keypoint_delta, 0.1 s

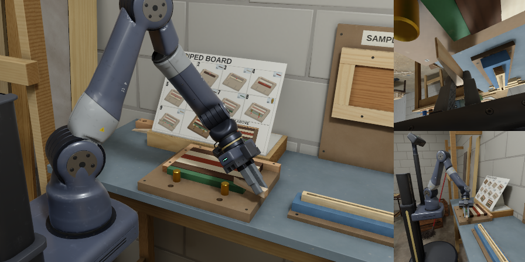R 172 525 917, 54 73 -43, 62 0 78, 15. Base. Camera 601, 1 38 93, 100 -2 0

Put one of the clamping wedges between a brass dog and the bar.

R500501500513497510494496487 B500500500
